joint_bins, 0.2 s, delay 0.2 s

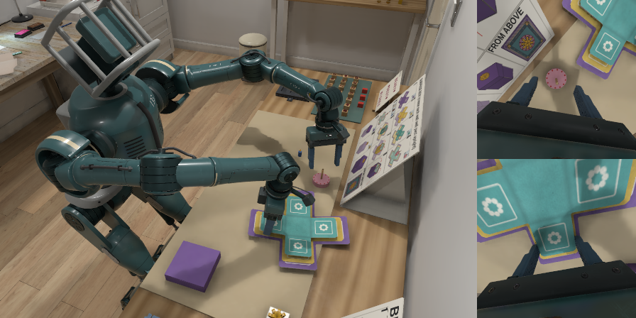R joints 109 3 -125 62 -51 80 30, 524 -39 35, -16 -4 -99, 26 -96 0, 69. L joints 102 28 -104 58 -71 79 -32, 622 197 88, 10 -17 -98, -86 -50 0, 71. Torso joints 261. Base. Camera 724 -663 837, -31 69 -66, 92 39 -3

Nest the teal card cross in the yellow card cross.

127 128 128 128 128 127 128 190 128 128 128 128 128 128 128 164 128 128 128 128
